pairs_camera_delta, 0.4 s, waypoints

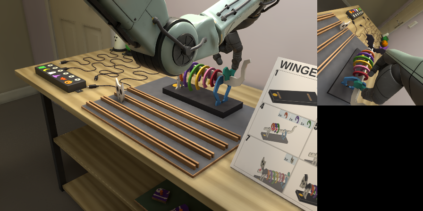R 207 -133 922, 19 82 54, -59 -35 73, 24, tips 19 25 149, 20 85 150, 8 52 88, -13 49 78. Base. Camera 464, -1 -90 -44

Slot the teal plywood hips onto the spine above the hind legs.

position x=-20 y=-4 z=+25 rotation rx=-15.2 ry=-5.4 rz=+1.2 grip=+21 thumb thumb_x=+1 thumb_y=-12 thumb_z=+0 index index_x=+0 index_y=+14 index_z=+0 middle middle_x=+0 middle_y=+1 middle_z=+1 ring ring_x=+0 ring_y=+0 ring_z=+2 | base forward=+0 left=+0 turn_left=+0.0
